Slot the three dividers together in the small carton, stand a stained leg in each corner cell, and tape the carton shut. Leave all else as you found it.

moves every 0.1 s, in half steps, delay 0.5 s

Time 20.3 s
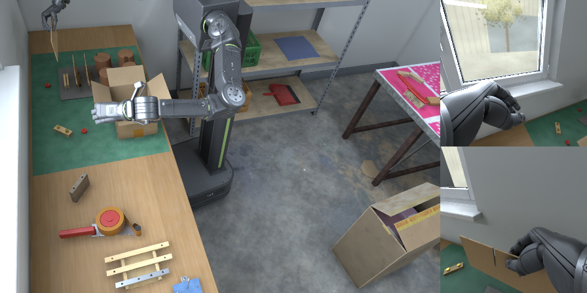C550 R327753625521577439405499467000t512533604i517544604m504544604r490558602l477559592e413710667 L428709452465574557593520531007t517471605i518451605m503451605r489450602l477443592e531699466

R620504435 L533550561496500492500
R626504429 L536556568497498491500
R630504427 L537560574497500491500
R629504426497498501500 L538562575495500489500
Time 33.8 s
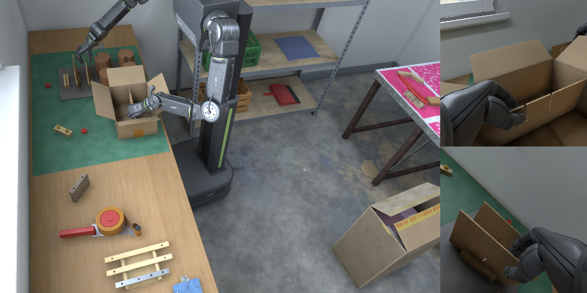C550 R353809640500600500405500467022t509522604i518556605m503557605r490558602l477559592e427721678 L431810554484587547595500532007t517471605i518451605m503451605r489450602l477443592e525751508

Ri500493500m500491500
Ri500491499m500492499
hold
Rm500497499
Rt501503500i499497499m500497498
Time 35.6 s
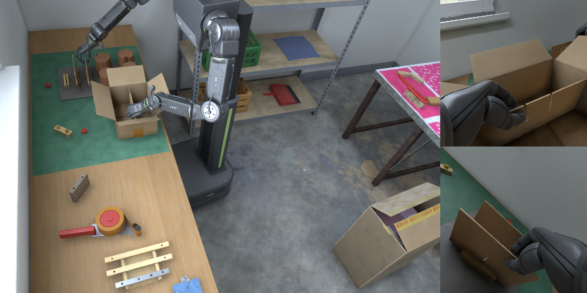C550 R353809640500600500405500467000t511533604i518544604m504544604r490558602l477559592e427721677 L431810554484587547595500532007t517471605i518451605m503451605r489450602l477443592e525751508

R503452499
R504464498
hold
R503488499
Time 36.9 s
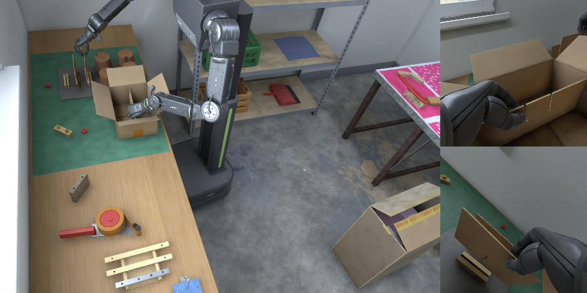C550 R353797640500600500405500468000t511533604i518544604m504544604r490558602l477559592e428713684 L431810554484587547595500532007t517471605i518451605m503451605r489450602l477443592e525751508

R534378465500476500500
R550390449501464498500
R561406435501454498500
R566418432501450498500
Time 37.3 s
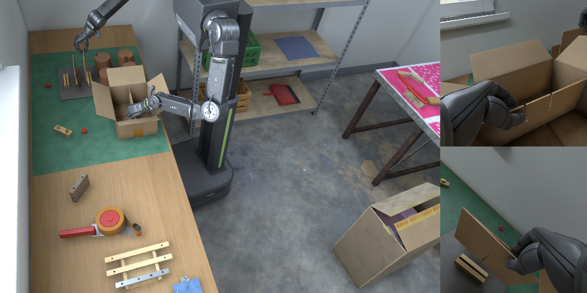C550 R353789640500600500405500468000t511533604i518544604m504544604r490558602l477559592e428707687 L431810554484587547595500532007t517471605i518451605m503451605r489450602l477443592e525751508

R570432429501448498500
R570444429501448498500
R571460428501448498500
R570470427501448498500
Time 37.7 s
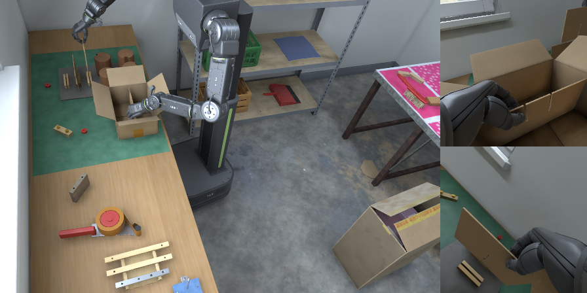C550 R358771634499600501410500456000t511533604i518544604m504544604r490558602l477559592e429696692 L431810554484587547595500532007t517471605i518451605m503451605r489450602l477443592e525751508

R570482427499448497500
R570490427499448497500
R569496428499448497500
R569498428500450500500
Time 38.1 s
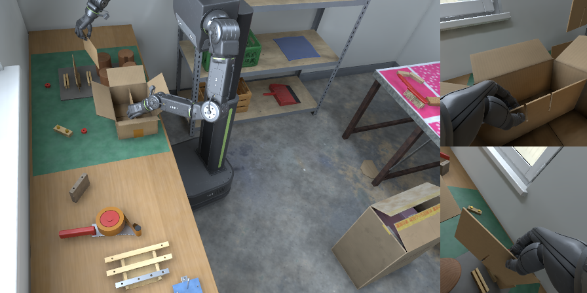C550 R369759622500600502428501431000t511533604i518544604m504544604r490558602l477559592e430691694 L431810554484587547595500532007t517471605i518451605m503451605r489450602l477443592e525751508

R569500428500450500500
R569498428500450500500
R569498428501448498500
R569498428501448498500e472540459
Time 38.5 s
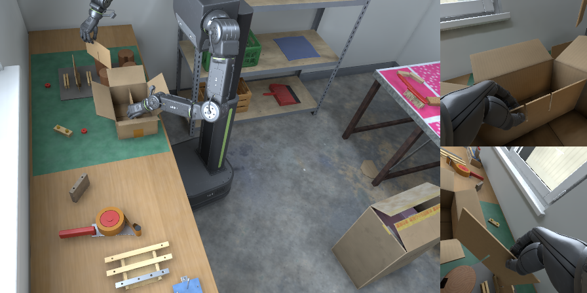C550 R378757612500600502447502415000t511533604i518544604m504544604r490558602l477559592e428694692 L431810554484587547595500532007t517471605i518451605m503451605r489450602l477443592e525751508

R569500428501448498500
R569498428501450498500
R569498428501450498500
R569498428501450498500
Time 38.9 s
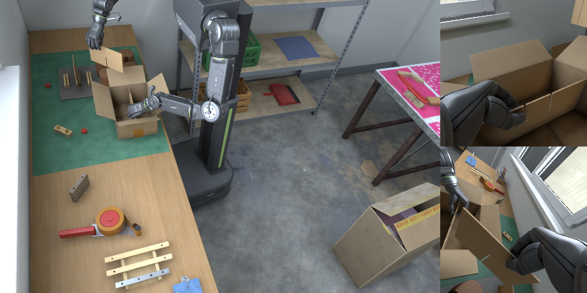C550 R390758600500600502476502403000t511533604i518544604m504544604r490558602l477559592e425700688 L431810554484587547595500532007t517471605i518451605m503451605r489450602l477443592e525751508

R569502428500450500500
R570512429500450500500
R567534434500458500500
R560558441501468498500
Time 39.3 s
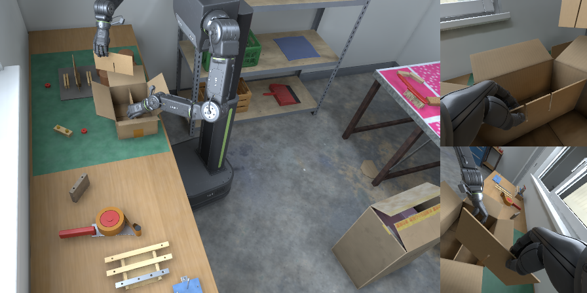C550 R400758589500600503504503400000t511533604i518544604m504544604r490558602l477559592e421707680 L431810554484587547595500532007t517471605i518451605m503451605r489450602l477443592e525751508

R549574454501480498500
R539578468
R528566480
R520550489
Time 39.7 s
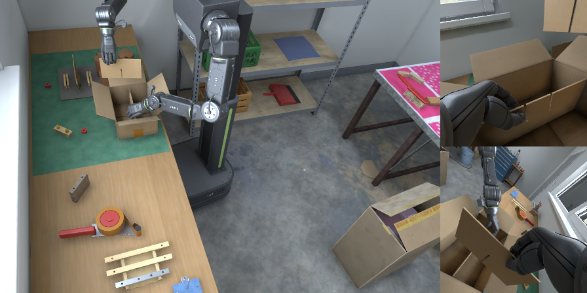C550 R409759579499600503527503404000t512533604i518544604m504544604r490558602l477559592e417715670 L431810554484587547595500532007t517471605i518451605m503451605r489450602l477443592e525751508

R513530492
R507514497499500502500
R504504498
hold
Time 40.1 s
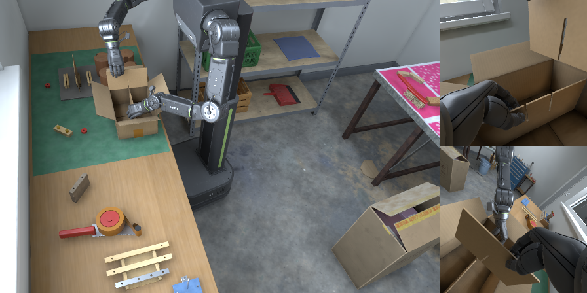C550 R417770572500600504538504408000t512533604i518544604m504544604r490558602l477559592e417722663 L431810554484587547595500532007t517471605i518451605m503451605r489450602l477443592e525751508

hold
R504502498
R505508496
R505520496
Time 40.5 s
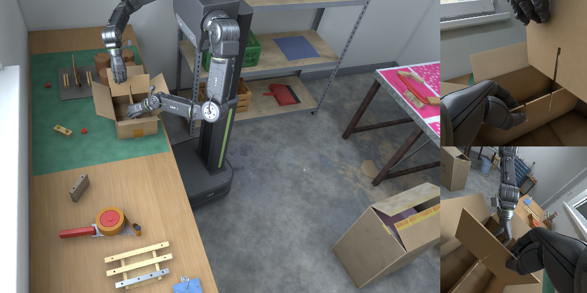C550 R418775570499600504538504408000t512533604i518544604m504544604r490558602l477559592e418724662 L431810554484587547595500532007t517471605i518451605m503451605r489450602l477443592e525751508

R504530498
R503538499
R503540499
R503536499
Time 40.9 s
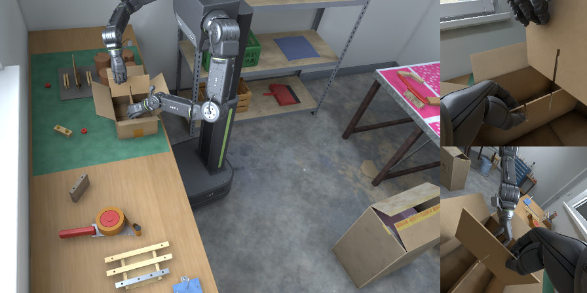C550 R418776570499600503538504408000t512533604i518544604m504544604r490558602l477559592e419724662 L431810554484587547595500532007t517471605i518451605m503451605r489450602l477443592e525751508

R503528499
hold
R502508501
hold
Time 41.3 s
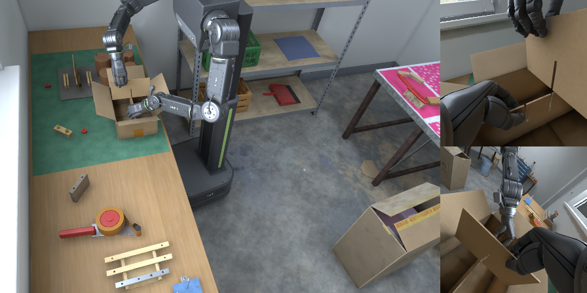C550 R419781570499600504538504408000t512533604i518544604m504544604r490558602l477559592e420726661 L431810554484587547595500532007t517471605i518451605m503451605r489450602l477443592e525751508

hold
hold
R502504501
R503510499
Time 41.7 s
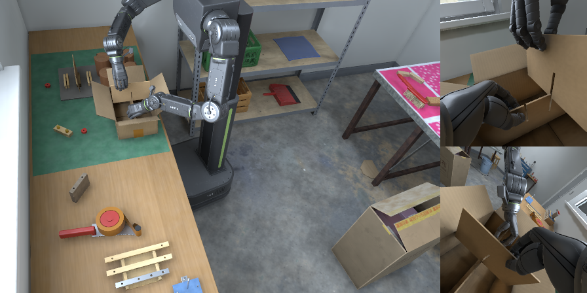C550 R419785570499600504538504408000t512533604i518544604m504544604r490558602l477559592e420728660 L431810554484587547595500532007t517471605i518451605m503451605r489450602l477443592e525751508

R503524499
R503536499
R502544501
R502546501
R502538501
